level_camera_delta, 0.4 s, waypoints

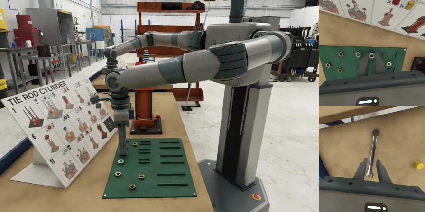R -318 386 1418, 0 100 0, 96 0 -30, 34. L -130 405 674, 0 100 0, -21 0 98, 19. Base. Camera 430, 0 33 94, 100 -1 0

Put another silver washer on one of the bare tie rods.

R500500500 L507359598500506500481 B500500500
